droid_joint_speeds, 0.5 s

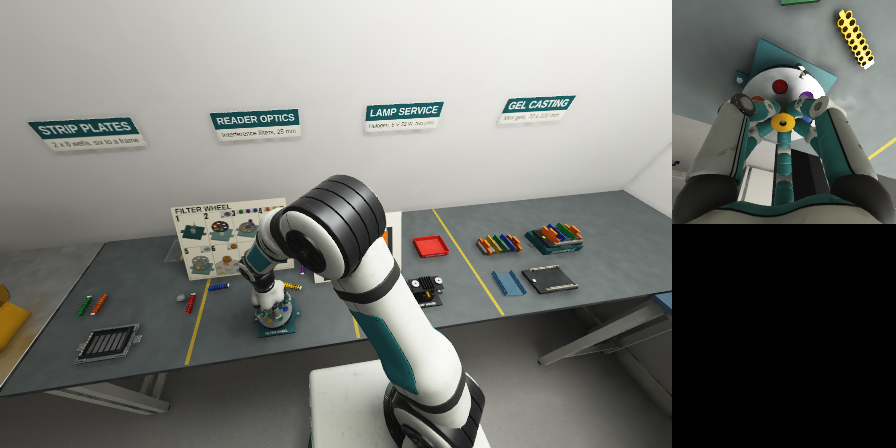R joints -44 31 114 0 35 164, 409 334 924, 0 0 -100, -50 -87 0, 24, tips 0 -21 146, 19 -6 146, 11 15 145, -11 16 145, -19 -6 146. Torso joints 738. Base. Head -8 45. Camera 23 178 1686, 70 -10 -71, -14 -99 0

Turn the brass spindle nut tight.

[0.00, 0.00, 0.01, 0.00, 0.00, 0.08, 0.94, 0.000, -0.007, 0.003, 0.007, -0.002, 0.004, 0.003, 0.005, 0.003, -0.004, 0.008, 0.006, -0.009, -0.003, 0.004, 0.000, 0.000, 0.000, 0.000, 0.00, 0.00]
